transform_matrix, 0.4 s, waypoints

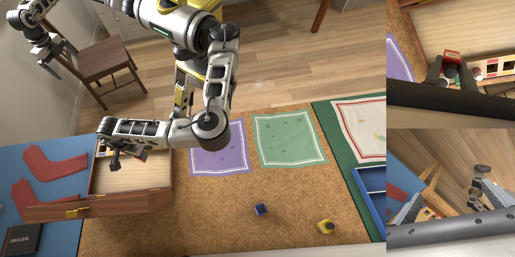R 400 -340 271, 0 0 -100, -95 -31 0, 110. L 461 142 136, 0 0 -100, 37 -93 0, 31. Base. Camera 451 545 793, -26 -42 -87, -66 73 -16
right matrix: 0.313 -0.950 -0.002 0.400 -0.950 -0.313 0.001 -0.340 -0.002 0.001 -1.000 0.271; gripper: 0.110
left matrix: 0.930 0.367 -0.002 0.461 0.367 -0.930 -0.002 0.142 -0.003 0.001 -1.000 0.136; gripper: 0.031
base: 0.000 0.000 0.000

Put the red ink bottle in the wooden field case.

right matrix: 0.313 -0.950 -0.002 0.400 -0.950 -0.313 0.002 -0.340 -0.003 0.001 -1.000 0.270
left matrix: 0.726 0.688 -0.001 0.476 0.688 -0.726 -0.005 0.002 -0.004 0.003 -1.000 0.131; gripper: 0.022
